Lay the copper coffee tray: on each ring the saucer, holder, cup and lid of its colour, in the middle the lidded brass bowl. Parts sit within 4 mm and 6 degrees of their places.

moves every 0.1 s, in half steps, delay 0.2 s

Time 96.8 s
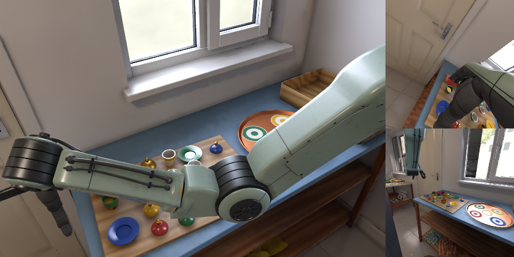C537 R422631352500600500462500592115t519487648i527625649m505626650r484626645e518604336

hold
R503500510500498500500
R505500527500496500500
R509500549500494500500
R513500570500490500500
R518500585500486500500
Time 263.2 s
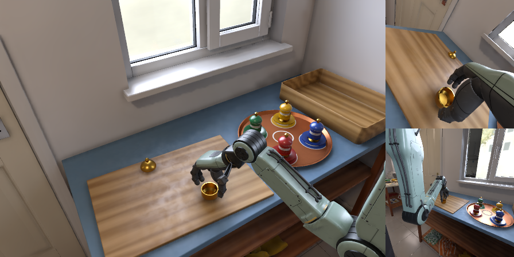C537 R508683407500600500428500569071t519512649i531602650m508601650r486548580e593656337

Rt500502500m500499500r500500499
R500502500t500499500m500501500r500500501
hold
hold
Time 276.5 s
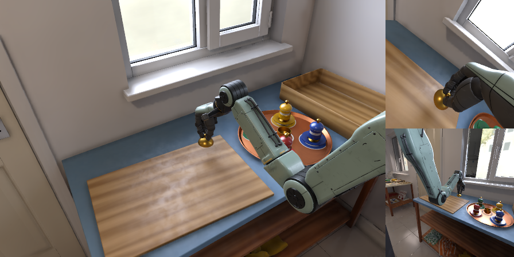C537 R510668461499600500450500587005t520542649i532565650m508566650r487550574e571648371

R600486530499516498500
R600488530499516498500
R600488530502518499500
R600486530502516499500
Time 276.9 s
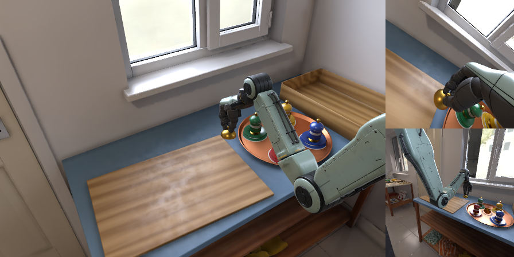C537 R535665468499600500463500593005t520542649i532565650m508566650r487550574e579649372

R600486530499516498500
R600486530499516498500
R598488529499514498500
R599488528499514498500
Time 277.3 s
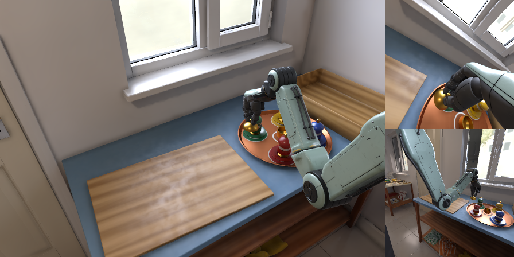C537 R558662475499600500476500597005t520542649i532565650m508566650r487550574e586649375

R600494530501512497500
R597504527502512499500
R579530523500510500500
R556552517
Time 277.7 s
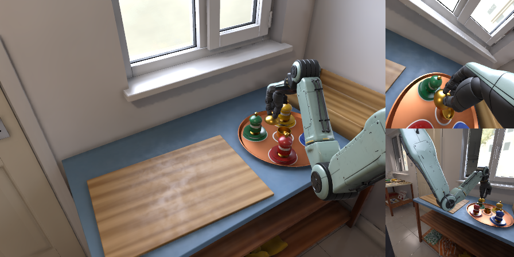C537 R580660482499600500485500599005t520542649i532565650m508566650r487550574e592647379

R526558507501502497500
R505548502
R499528498
hold
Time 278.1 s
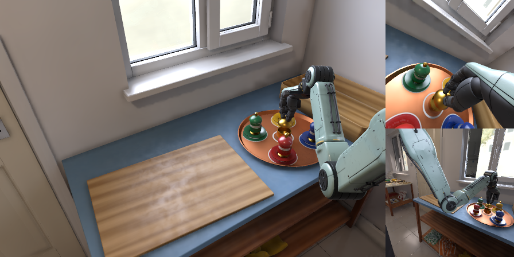C537 R591671485500600499489501599005t520542649i532565650m508566650r487550574e594648377

hold
hold
R499510503
R499520503
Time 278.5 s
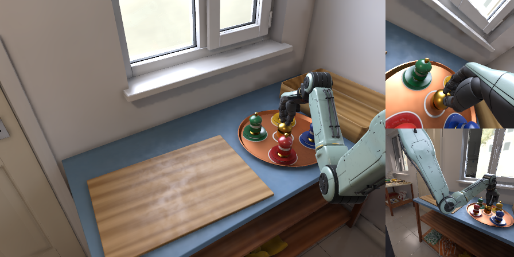C537 R591673485500600500489500599005t520542649i532565650m508566650r487550574e594649376

R501518502
R501510502
R500506500
hold
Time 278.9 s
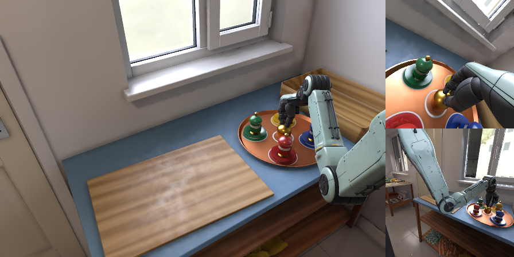C537 R591676485500600500489500599005t520542649i532565650m508566650r487550574e594649375

hold
hold
R500502500t500503500i499499500m500499500
Rt499500500i500501500m500500501
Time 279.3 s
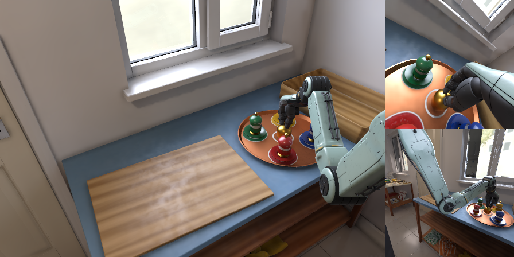C537 R591677485500600500489500599005t519542649i531566650m508566650r487550574e594649375

Rt500499500m500501500
hold
R500500500t500499500i500501500m500502500
R499494498t500499500i500502500m500502500
R499480498t500495500i500506500m500507500
R501466497t500493500i500510500m500510500r500499503
R508448489t500491500i499511500m500511500r500499504
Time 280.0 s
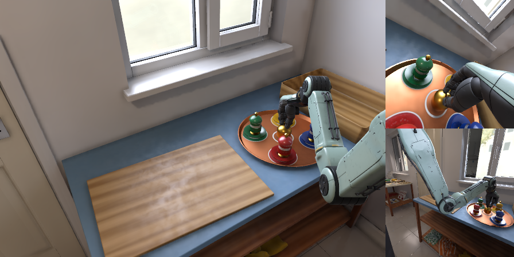C537 R591676485500600500489500599010t519540649i532568650m508568650r487550574e594649375

R516434474t500490500i499511500m500510500r500499504
R526426458t500490500i500511500m500510500r500500503
R531426446t500489499i500511500m500511500
R534430443t500493500
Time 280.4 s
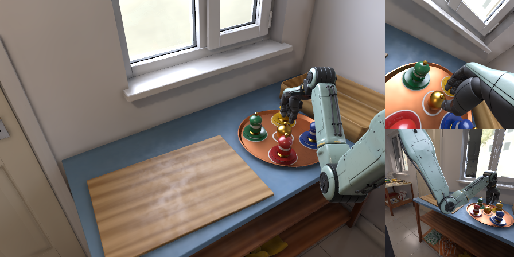C537 R593664481500600500489500599034t519529649i531582650m508582650r487548578e596648376

R533438445498500501500t500497500
R527454455m500501500
R519468466
R511484481
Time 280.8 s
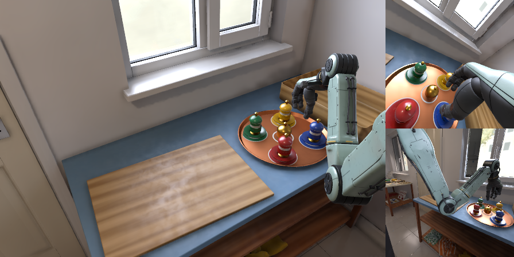C537 R600649469500600501489499599052t519520649i531591650m508591650r487549579e599649375

hold
hold
hold
hold
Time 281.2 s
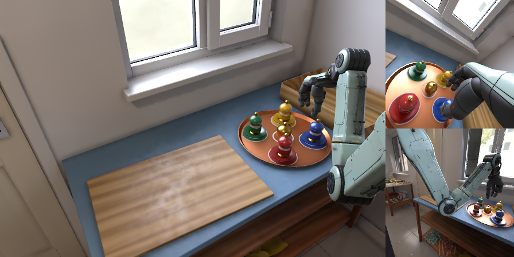C537 R602646466500600500489500599051t519521649i531591650m508591650r487549579e599649375

R500498500
hold
hold
hold
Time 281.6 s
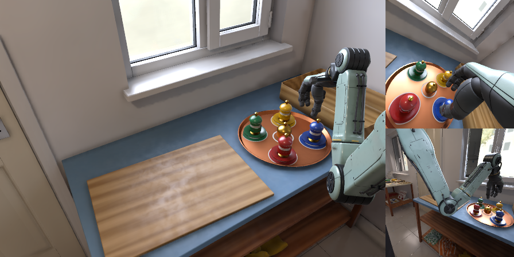C537 R602646466500600500489500599051t519521649i531591650m508591650r487549579e599649375

hold
hold
hold
hold
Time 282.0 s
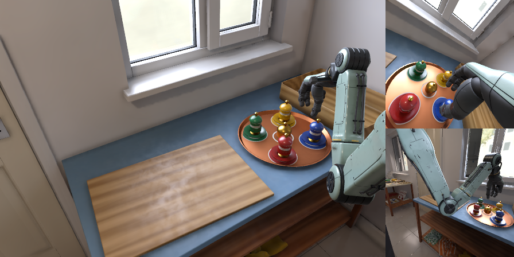C537 R602646466500600500489500599051t519521649i531591650m508591650r487549579e599649375

hold
hold
hold
hold
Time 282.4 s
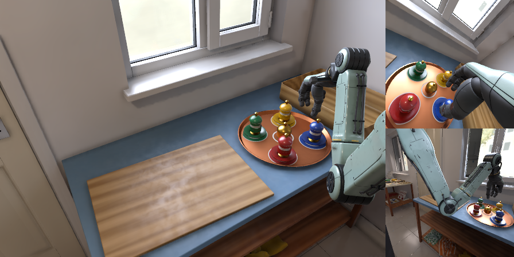C537 R602646466500600500489500599051t519521649i531591650m508591650r487549579e599649375

done
